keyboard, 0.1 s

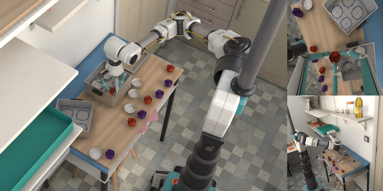R -23 1482 1149, 0 100 0, -25 0 97, 38, tips 0 -25 199, 22 13 199, -22 13 199. Base. Camera 1640, 6 79 60, 100 -8 0

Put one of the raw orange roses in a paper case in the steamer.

> a3 f3 w12 x15
